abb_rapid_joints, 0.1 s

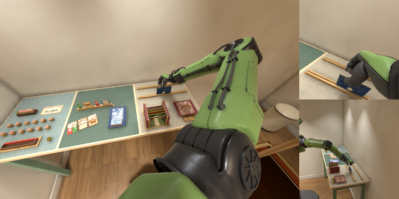R joints -47 104 91 -12 136, 495 -534 116, 25 17 -95, 84 -53 13, 19, tips 15 30 125, 24 63 125, 6 63 125, -10 40 66. Torso joints 708. Base. Head -43 49. Camera 107 -54 660, 48 -45 -76, -68 -73 0
MoveAbsJ [-46.6,104.1,90.7,-11.5,136.4], vmax, fine, tool0;
g_MoveTo 18.6;
Set_thumb [15.0,29.7,124.6];
Set_index [24.1,63.3,125.5];
Set_middle [6.4,63.3,125.2];
Set_ring [-9.9,40.4,65.7];
Set_torso [707.7];
Set_base [0.0,0.0,0.0];
Set_head [-43.2,49.1];

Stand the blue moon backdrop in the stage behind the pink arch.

MoveAbsJ [-48.3,104.0,85.9,-6.5,136.5], vmax, fine, tool0;
g_MoveTo 18.9;
Set_thumb [14.9,30.0,124.5];
Set_ring [-10.0,40.6,65.0];
